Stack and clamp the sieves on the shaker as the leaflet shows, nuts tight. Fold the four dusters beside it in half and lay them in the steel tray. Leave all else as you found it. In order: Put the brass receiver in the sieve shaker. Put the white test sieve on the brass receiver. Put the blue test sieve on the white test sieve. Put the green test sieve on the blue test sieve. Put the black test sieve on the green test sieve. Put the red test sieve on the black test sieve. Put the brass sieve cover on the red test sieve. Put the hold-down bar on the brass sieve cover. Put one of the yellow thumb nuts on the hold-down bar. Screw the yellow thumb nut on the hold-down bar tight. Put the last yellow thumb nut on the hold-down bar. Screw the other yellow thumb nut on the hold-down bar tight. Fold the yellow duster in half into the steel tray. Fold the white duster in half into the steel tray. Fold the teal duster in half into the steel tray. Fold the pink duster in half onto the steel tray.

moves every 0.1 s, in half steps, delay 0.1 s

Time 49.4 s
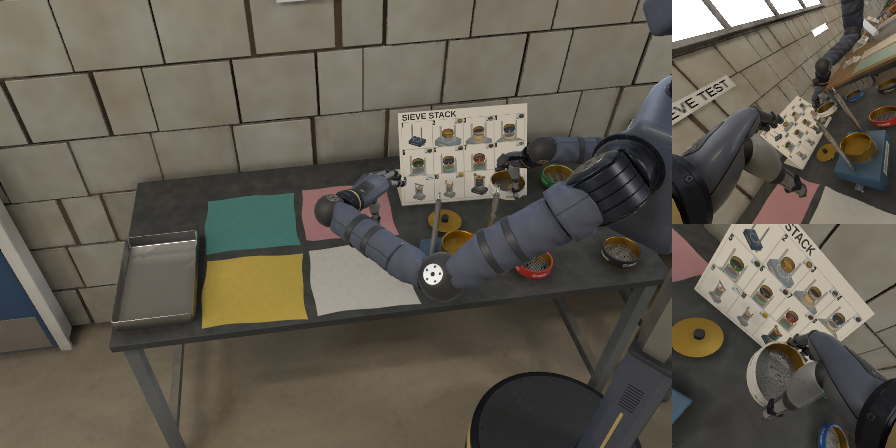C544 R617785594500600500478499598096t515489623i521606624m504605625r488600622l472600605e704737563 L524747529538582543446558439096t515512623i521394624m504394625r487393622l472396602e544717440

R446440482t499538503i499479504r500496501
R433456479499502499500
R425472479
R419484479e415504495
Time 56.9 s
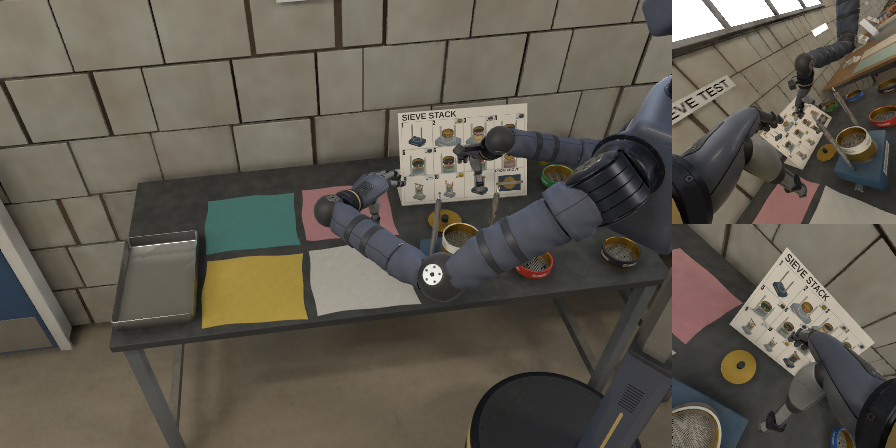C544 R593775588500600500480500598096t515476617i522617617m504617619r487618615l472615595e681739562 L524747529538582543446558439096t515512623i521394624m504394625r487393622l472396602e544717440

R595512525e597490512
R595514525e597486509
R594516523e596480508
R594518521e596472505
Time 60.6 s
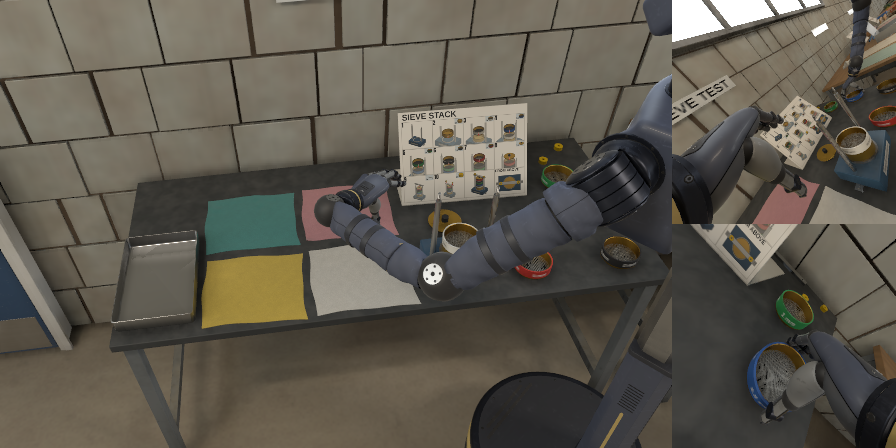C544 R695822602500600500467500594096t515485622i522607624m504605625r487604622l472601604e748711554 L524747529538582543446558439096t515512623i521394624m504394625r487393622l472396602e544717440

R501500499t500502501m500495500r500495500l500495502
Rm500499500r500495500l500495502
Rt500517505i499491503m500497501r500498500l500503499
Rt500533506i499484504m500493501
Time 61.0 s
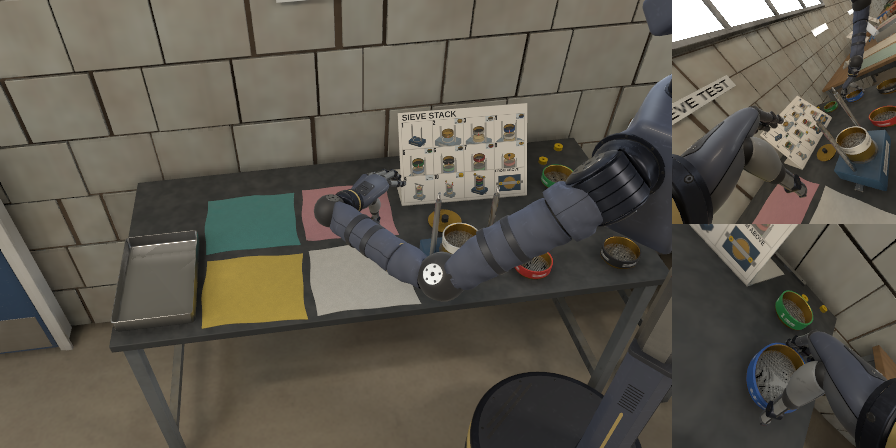C544 R695822602500600500467500594096t515484622i522607624m504603625r487599622l473593608e748711554 L524747529538582543446558439096t515512623i521394624m504394625r487393622l472396602e544717440

Rt501544505i499478505m500489501r500497501
Rm501488501r500494501
Rt500541504i499477505
hold
hold
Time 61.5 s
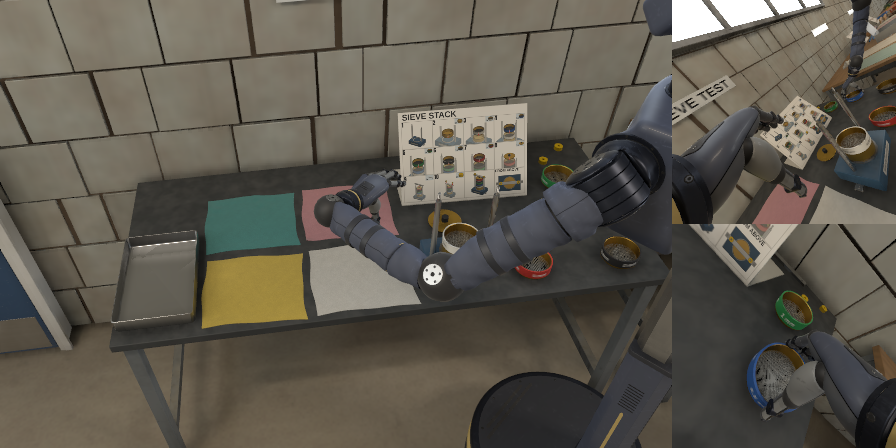C544 R695821601500600500467499594096t516487623i522606624m504603626r487598622l473598606e748711554 L524747529538582543446558439096t515512623i521394624m504394625r487393622l472396602e544717440

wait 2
R501498499
R501492499
R500486503
R500478503
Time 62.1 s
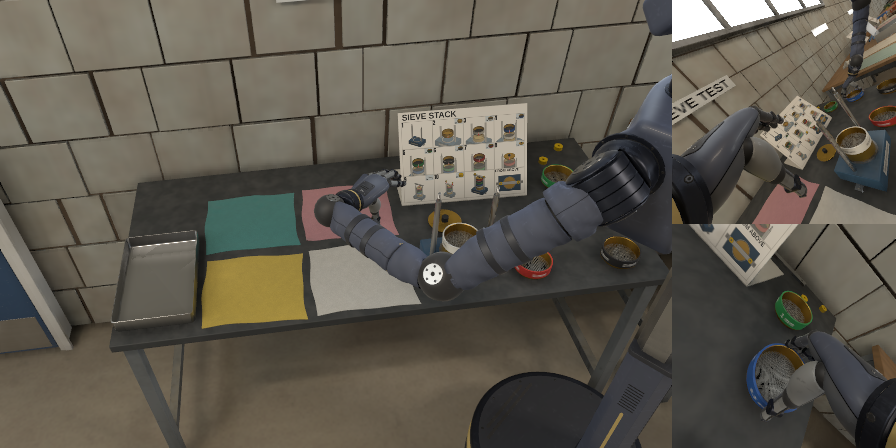C544 R696820601500600500467500594096t515487623i523603625m504602626r486598622l473598606e749709555 L524747529538582543446558439096t515512623i521394624m504394625r487393622l472396602e544717440

R500472500i497482504m500488500r502495500
R499466499
R494456503t501524498i500493500m500491499r500497500l500497501
R491450502t502527488i500472491m500472496r500497500l500492503
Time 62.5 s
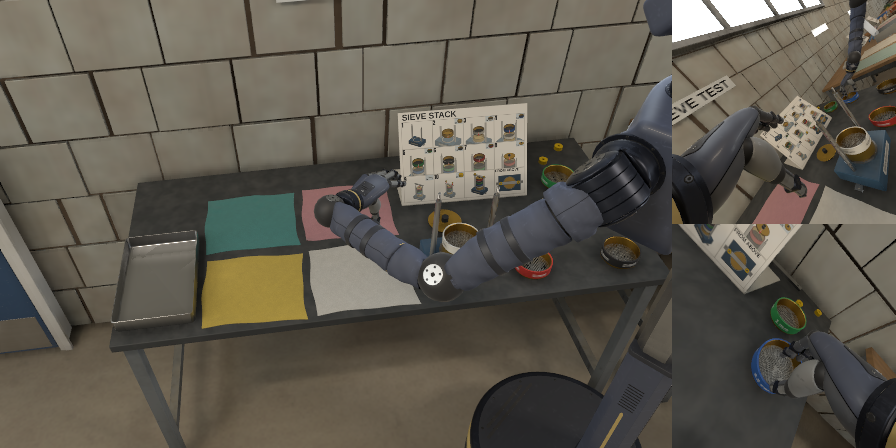C544 R695813601500600500467500594047t515526627i520584629m504591626r488593622l473598606e751705557 L524747529538582543446558439096t515512623i521394624m504394625r487393622l472396602e544717440

R494470500t499496498i501503498m500495500r499499499
Rt499504499i501520497m500496500r500497499l499495501
R499500499t499490503i501520500m500498501r500496500l499497500
Rt500498501i500497498m500495500r500495500l499499499
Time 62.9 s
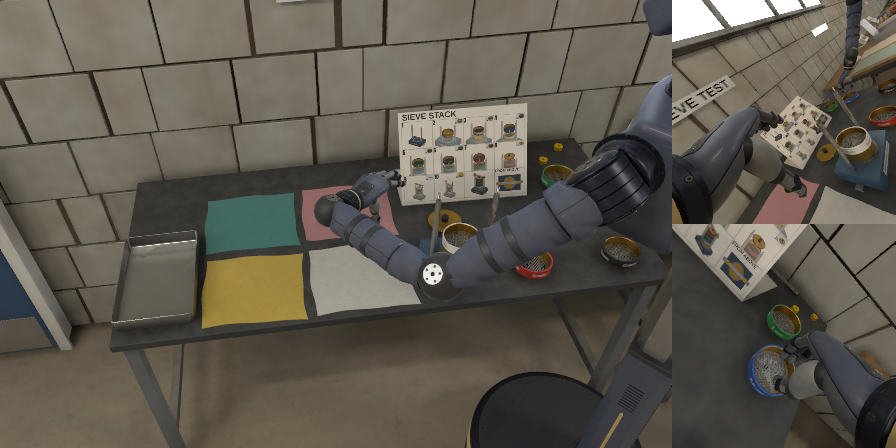C544 R694808601500600500467500594033t515535624i521589626m504579625r488589621l473585610e753699560 L524747529538582543446558439096t515512623i521394624m504394625r487393622l472396602e544717440

Rt500501500i500499499m500495500r500495500l499501499
Rt500501500i500495500m500495500r500495500l499503498
Rt500502500i500495500r500495500l499504498
Rt500502500i500495500m500495500r500495500l499507498
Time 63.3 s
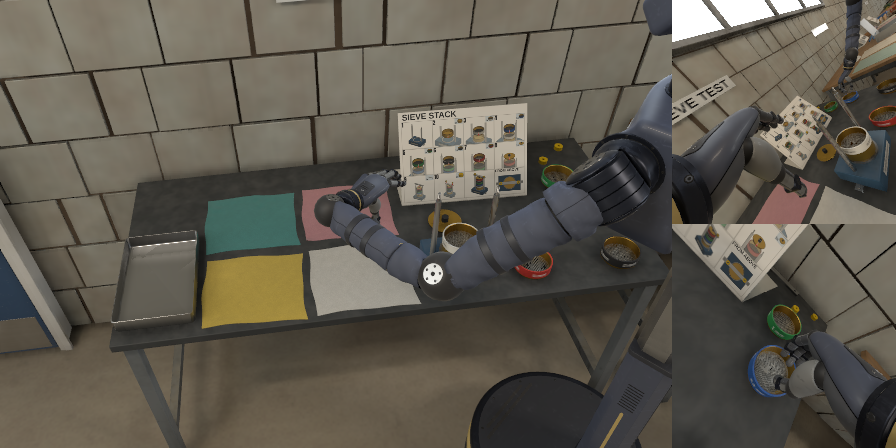C544 R694808601500600500467500594026t515535624i521581625m504571625r488583622l473582611e752699560 L524747529538582543446557439096t515512623i521394624m504394625r487393622l472396602e544717440

Ri500495500m500495500r500495500l499508498
Ri500495500m500495500r500495500
Rt500502500m500495500r500495500
Rt500502500i500495500m500495500r500495500
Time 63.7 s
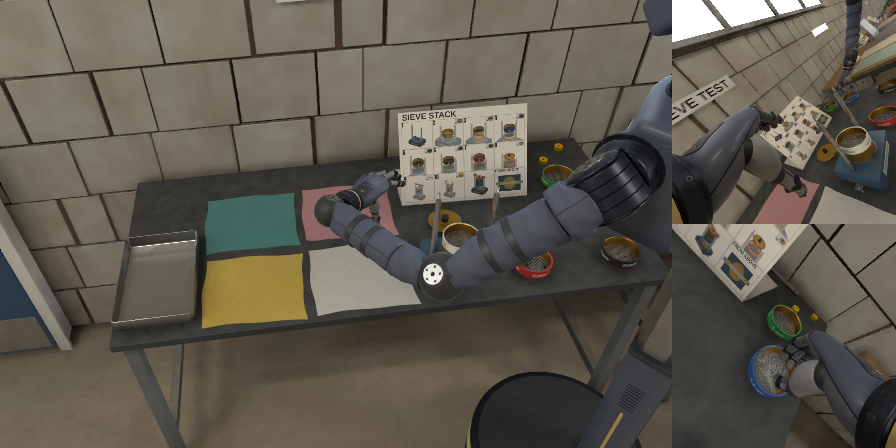C544 R694808601500600500467500594018t515537624i521575625m504565625r488577622l472590609e753699560 L524747529538582543446558439096t515512623i521394624m504394625r487393622l472396602e544717440

Rt500502500i500495500m500495500r500495500
Rt500502500i500495500m500495500r500495500
Rt500502500i500495500m500495500r500495500
Rt500502500i500495500m500495500r500495500
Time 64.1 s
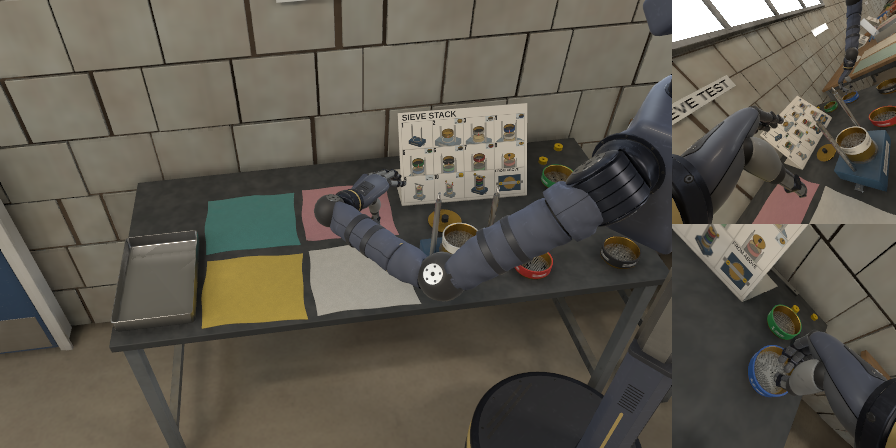C544 R694808601500600500467500594010t515539624i521569625m504559625r488571622l472590609e753699560 L524747529538582543446558439096t515512623i521394624m504394625r487393622l472396602e544717440

Rt500502500i500495500m500495500r500495500
Rt500503500i500495500m500495500r500495500
Ri500495500m500495500r500495500
Rt499497500i500495500m500503500r500493500l499490502
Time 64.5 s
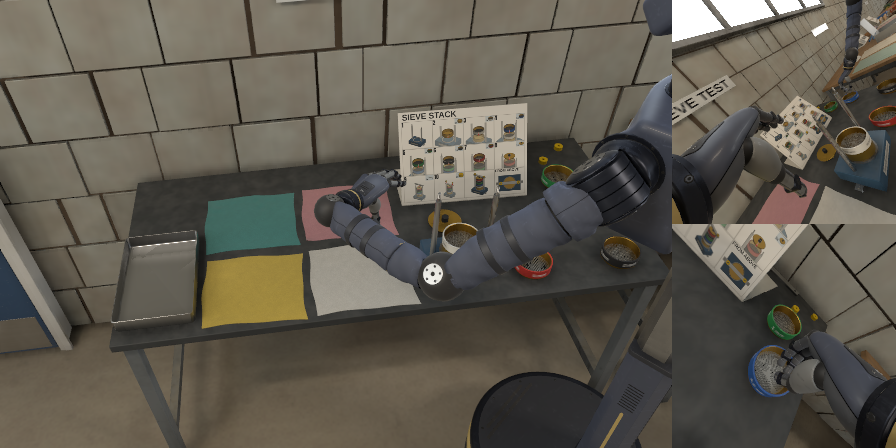C544 R694808601500600500467500594001t516542624i521563625m504553626r488565622l472590609e753699560 L524747529538582543446558439096t515512623i521394624m504394625r487393622l472396602e544717440

R500500508500502500500t499484500i500504500m500512499r500503500l500480500
R496502520500504500500m500512499
R496506531500506500500t500488500m500510500
R494508541500508500500
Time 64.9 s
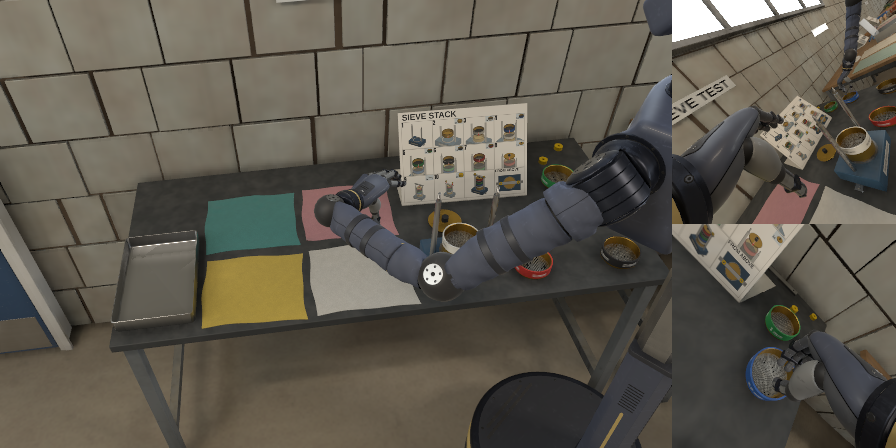C544 R694809605500600500469500595023t515528624i521566625m504565625r488567622l472570609e751701561 L524747529538582543446558439096t515512623i521394624m504394625r487393622l472396602e544717440

R493508544500508500500
R493506544500508500500
R493508544500510500500m500501500
R495512542500512500500
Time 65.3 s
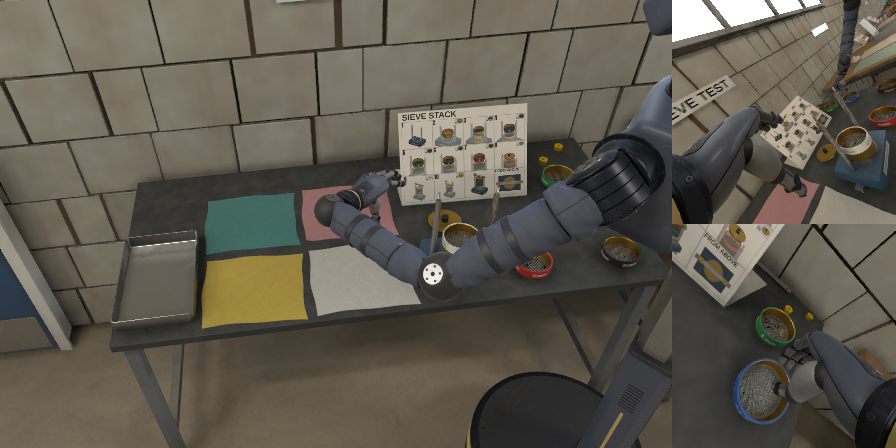C544 R692810615500600500476500597025t515526624i521567625m504567625r488568622l472570609e747704565 L524747529538582543446557439096t515512623i521394624m504394625r487393622l472396602e544717440

R495520534500508500500
R496530525500504500500
R498534515
R500532506
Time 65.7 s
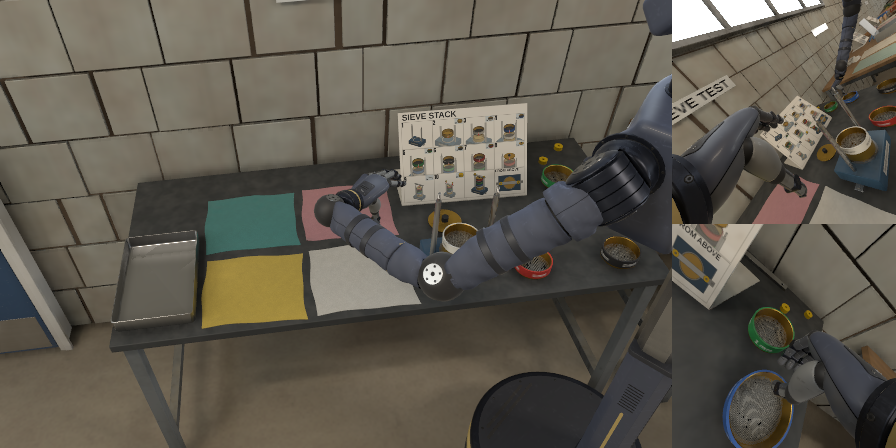C544 R691817621500600500480500598026t515526624i521567625m504568625r488568622l472570609e742711565 L524747529538582543446557439096t515512623i521394624m504394625r487393622l472396602e544717440

R501526499
R500522497
R499518499
R501512501
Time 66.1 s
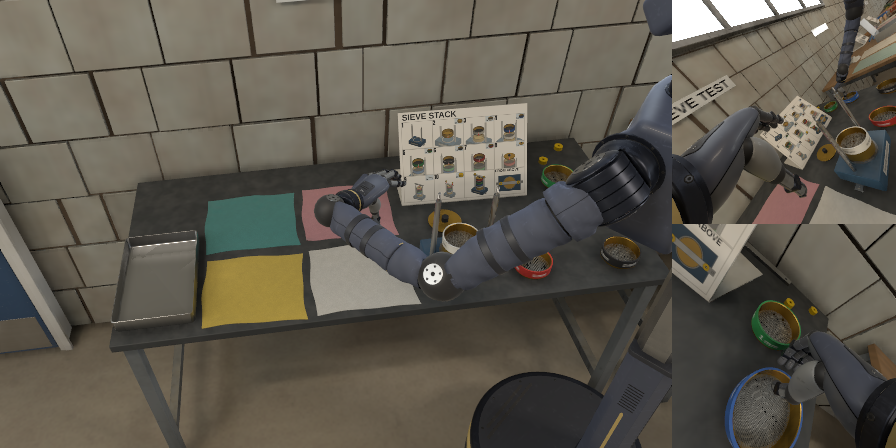C544 R691822621500600500480500598026t515526624i521567625m504568625r488568622l472570609e740715563 L524747529538582543446557439096t515512623i521394624m504394625r487393622l472396602e544717440

R501506501
R500502500
hold
hold
Rt500503500i500497500m500498500r500497500l500498500
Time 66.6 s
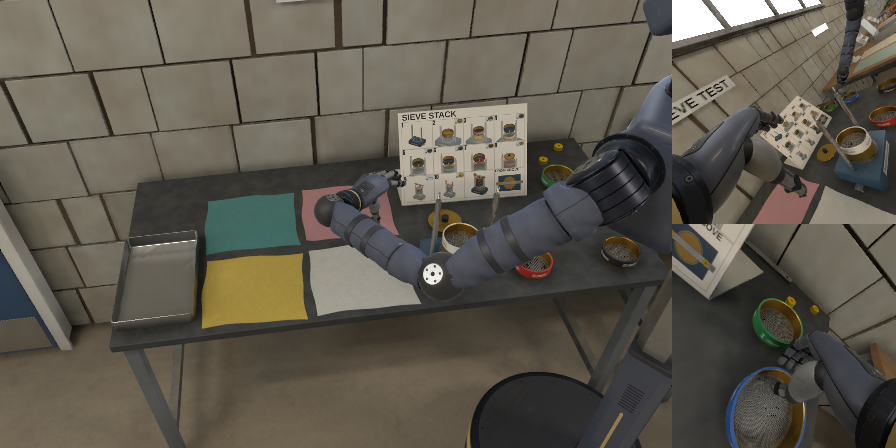C544 R691823621500600500480500598026t515526624i521567625m504568625r488568622l472570609e739716562 L524747529538582543446558439096t515512623i521394624m504394625r487393622l472396602e544717440

Rt500505500i500495500m500495500r500495500l500495500
Rt500505500i500495500r500495500
Rt500504500i500495500m500495500r500495500l500495500
Rt500504500i500495500m500495500r500495500l500495500
Rt500504500i500495500m500495500r500495500l500495500
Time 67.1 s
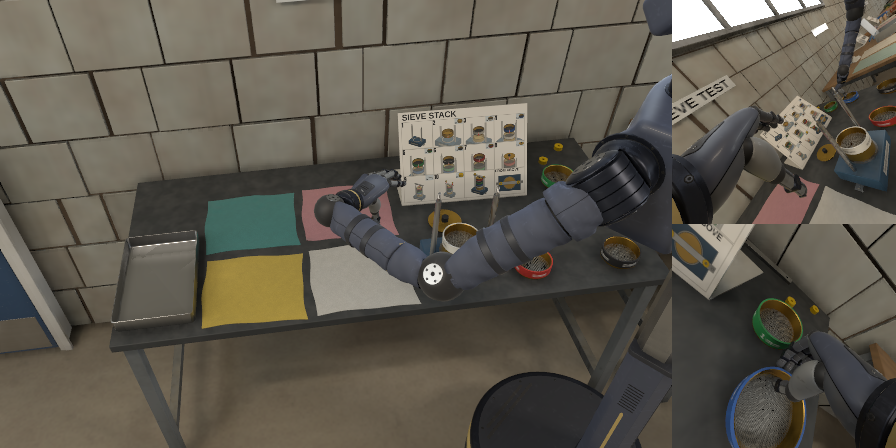C544 R691823621500600500480500598015t515532624i521561626m504562625r488562622l472564609e739716562 L524747529538582543446558439096t515512623i521394624m504394625r487393622l472396602e544717440

Rt500504500i500494500m500495500r500495500l500495500
Rt500504500i500494500m500495500r500495500l500495500
Rt500504500i500494500m500495500r500495500l500495500
Rt500505500i500495500m500495500r500495500l500495500
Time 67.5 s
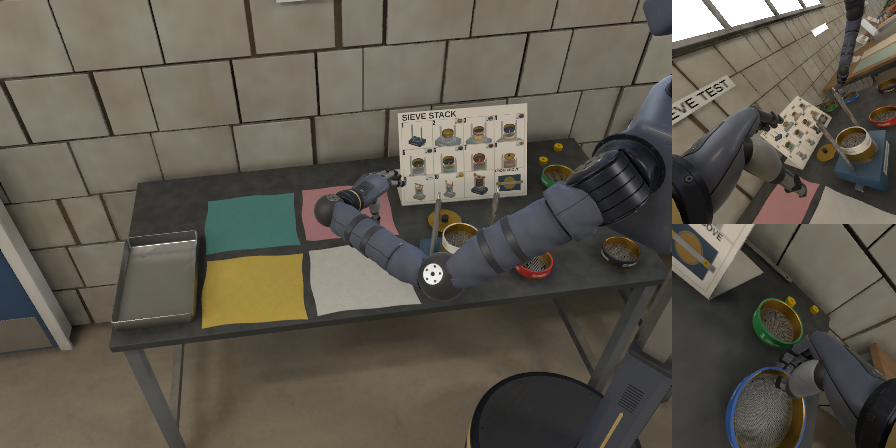C544 R691823621500600500480500598003t515536624i521554626m504556625r488555622l472558609e739716562 L524747529538582543446558439096t515512623i521394624m504394625r487393622l472396602e544717440

Rt500505500i500498500m500495500l501496500
Rt501510496i500493497m500498499r500494500l501494500
Rt503523489i499486493m501495496
Rt505535481i498480490m501492494
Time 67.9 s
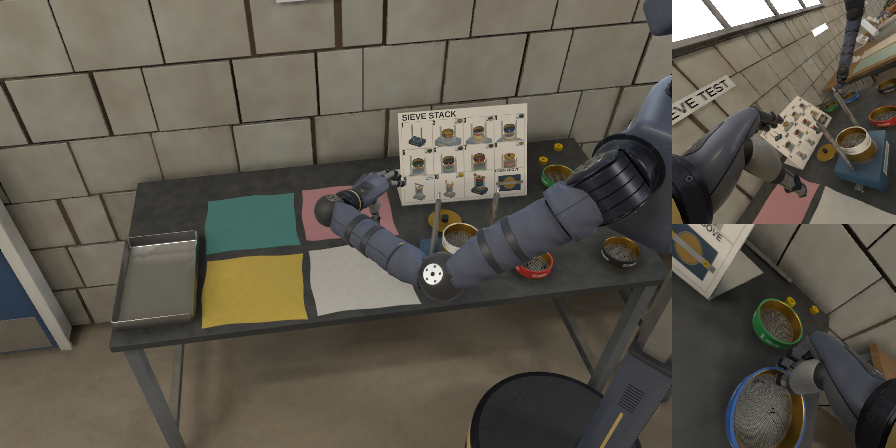C544 R691823621500600500480500598000t515538625i521551626m504552626r488550622l472552609e739716562 L524747529538582543446558439096t515512623i521394624m504394625r487393622l472396602e544717440

Ri498481490
Ri497479490m500491496r501494497l500499500
hold
hold
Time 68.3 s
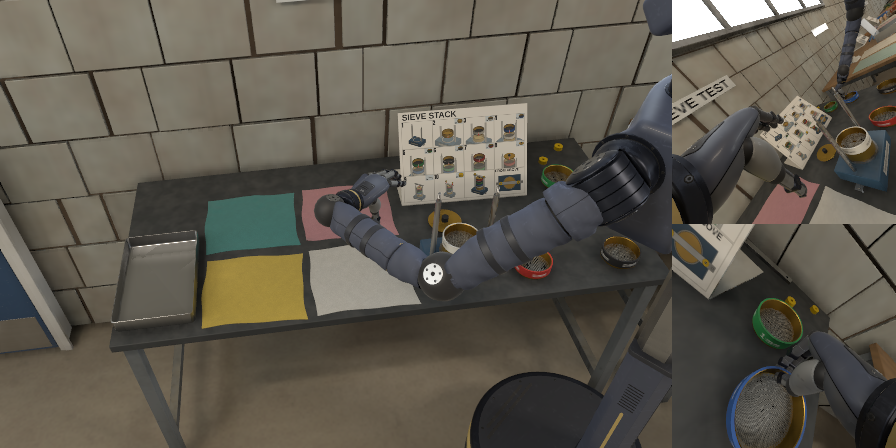C544 R691823621500600500480500598000t516540624i522552626m504552625r487547622l473550609e739716562 L524747529538582543446558439096t515512623i521394624m504394625r487393622l472396602e544717440

R500494500
R500486500
R500482500
R500482500t503533482i497478489r501498499e508480515
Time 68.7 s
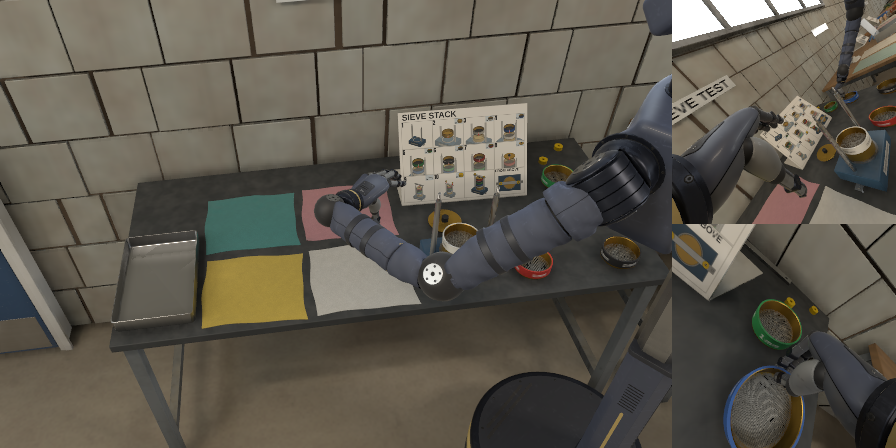C544 R691821621500600500480500598000t516540624i522552626m503551625r488545621l473549609e741714563 L524747529538582543446557439096t515512623i521394624m504394625r487393622l472396602e544717440

R500484500e506482513
R500484500
hold
hold
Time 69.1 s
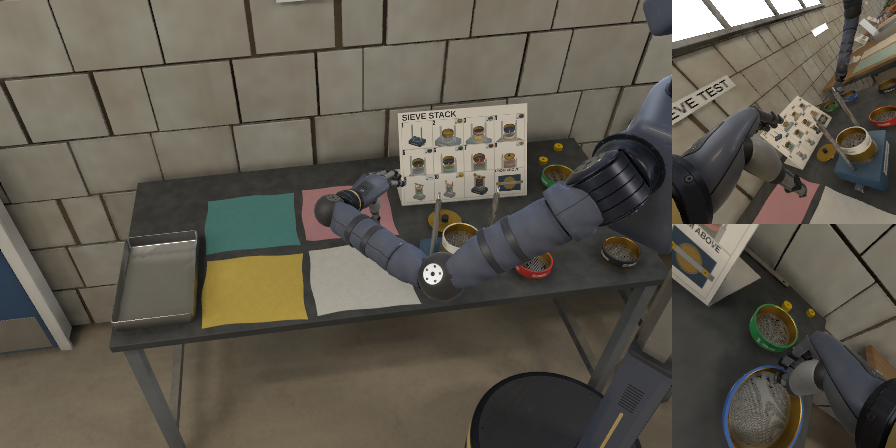C544 R691818621500600500480500598000t516540624i520552626m503551624r488545621l473549609e742711565 L524747529538582543446558439096t515512623i521394624m504394625r487393622l472396602e544717440

hold
R500482500
R499462499
R496448498
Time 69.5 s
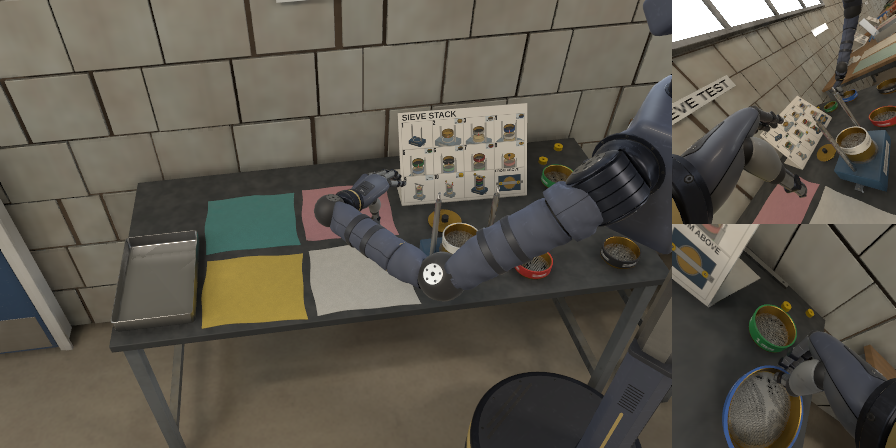C544 R691815621500600500480500598000t516540624i520552626m503551624r488545621l473549609e744708566 L524747529538582543446557439096t515512623i521394624m504394625r487393622l472396602e544717440

R489442497i499477488r500499500
R466440493499498499500
R445444487
R430454485500496500500
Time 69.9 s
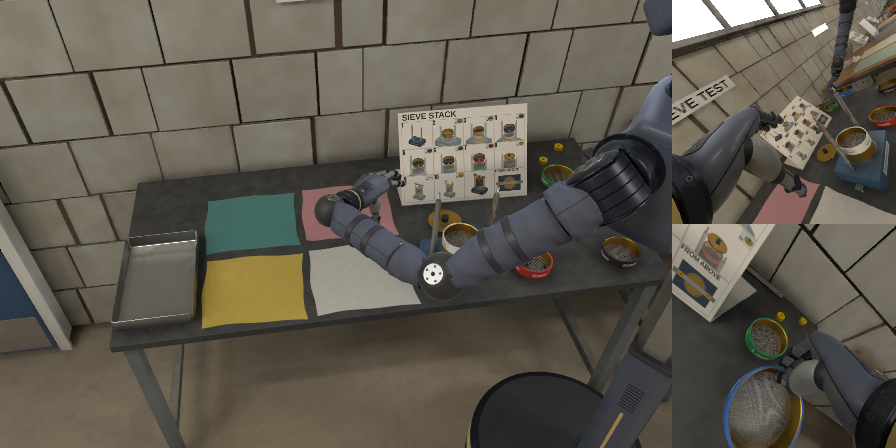C544 R686803620500600500479500598000t515540624i520552626m503551624r488545621l473549609e745700570 L524747529538582543446557439096t515512623i521394624m504394625r487393622l472396602e544717440

R423466480500494500500e482512513
R420470480e475524511
R420468480499496501500
R420468480499494501500
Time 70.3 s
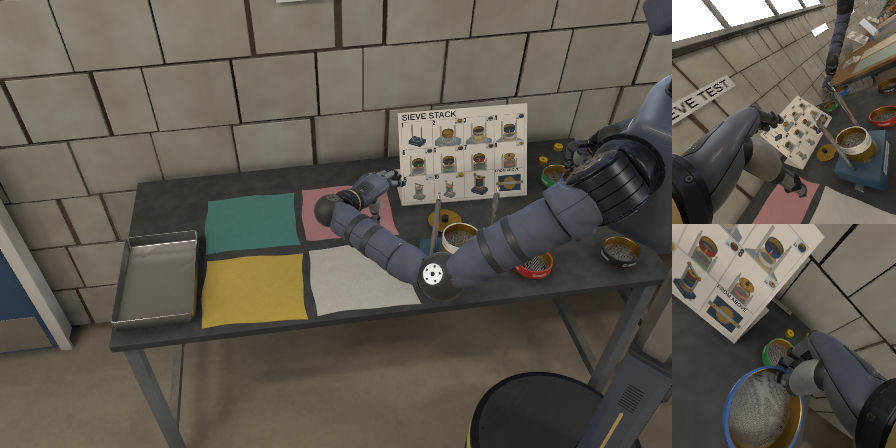C544 R669795616500600500477500597000t515540624i520552626m503551624r488545621l473549609e741705572 L524747529538582543446557439096t515512623i521394624m504394625r487393622l472396602e544717440

R420470480
R420470480500496500500
R420468480500496500500
R420468483499496501500
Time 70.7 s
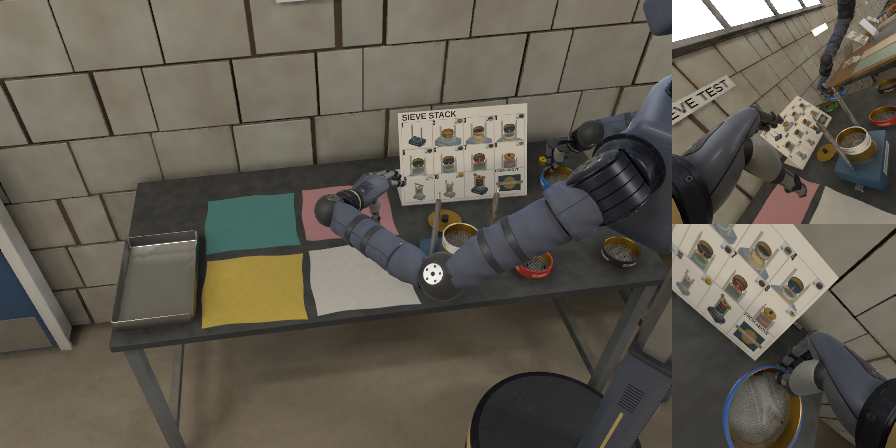C544 R652788611500600500473500596000t515540624i520552626m503551624r488545621l473549609e733714572 L524747529538582543446557439096t515512623i521394624m504394625r487393622l472396602e544717440

R422470482497496500500
R420470480500494500500
R419472479500494500500e437536508
R418474480e432534508
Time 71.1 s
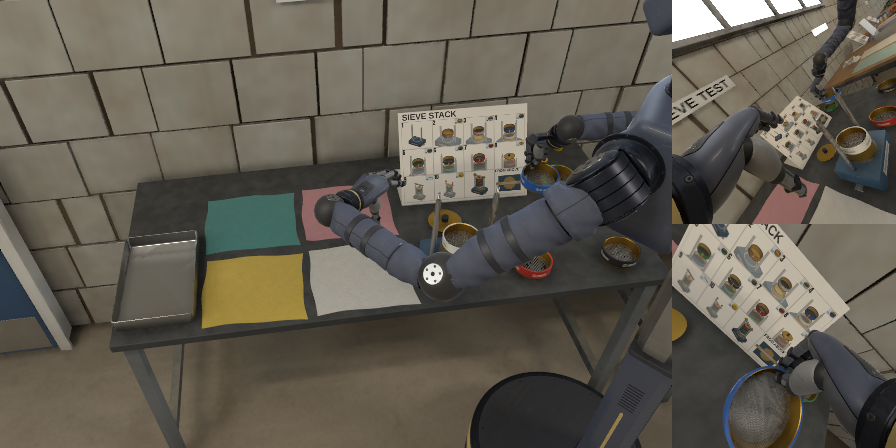C544 R634782607500600500470500595000t515540624i520552626m503551624r488545621l473549609e720723573 L524747529538582543446557439096t515512623i521394624m504394625r487393622l472396602e544717440

R418476480500498500500
R419480479
R419486479
R418488477
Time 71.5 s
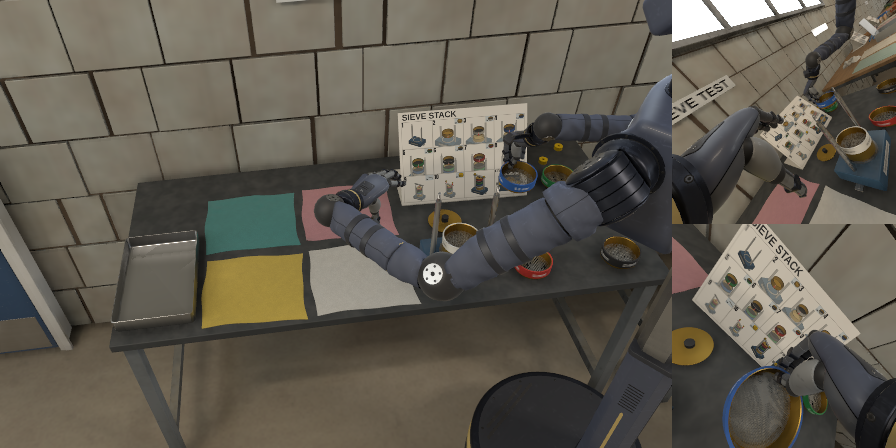C544 R616777602500600500468500595000t515540624i520552626m503551624r488545621l473549609e703731573 L524747529538582543446557439096t515512623i521394624m504394625r487393622l472396602e544717440

R416490476
R416490479
R416492479e417508494
R416494476t502533482r500499499e417502494
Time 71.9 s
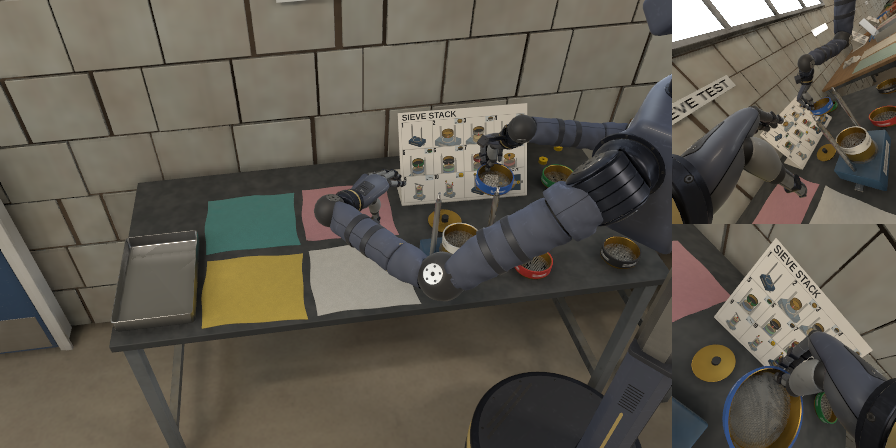C544 R597775597500600500469500595000t515540624i520552626m503551624r488545621l473549609e684734571 L524747529538582543446557439096t515512623i521394624m504394625r487393622l472396602e544717440

R416492476
R419492473
R425492465
R443494446
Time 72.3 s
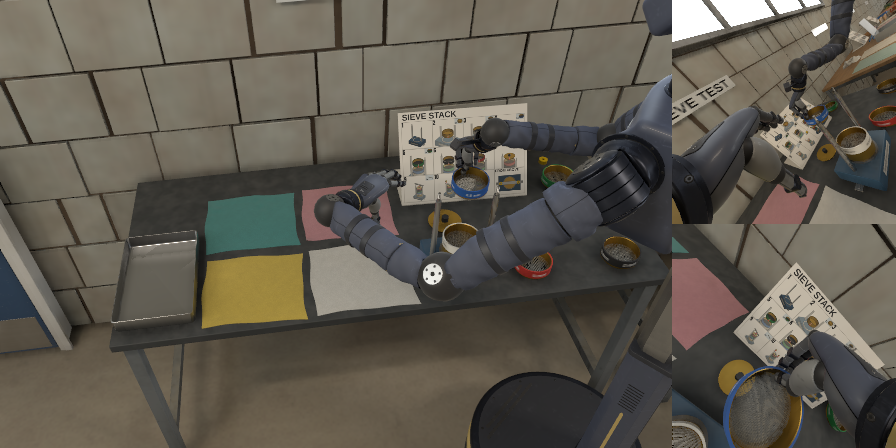C544 R579774591500600500469500595000t515540624i520552626m503551624r488546621l473549609e666734567 L524747529538582543446557439096t515512623i521394624m504394625r487393622l472396602e544717440

R464494427
R490496417
R506498417e500514470
R513504424e504514475
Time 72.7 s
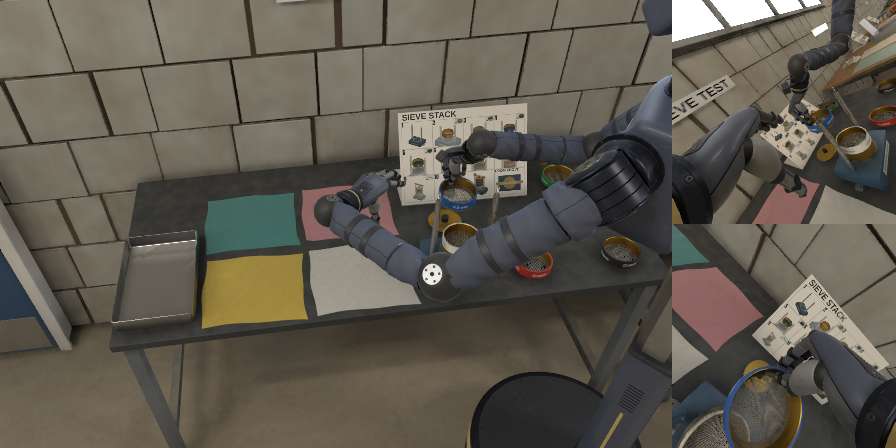C544 R573773575500600500469500595000t515540624i520552626m503551625r488546621l473549609e661737559 L524747529538582543446558439096t515512623i521394624m504394625r487393622l472396602e544717440

R510510437
R508522461
R504528480
R502526493
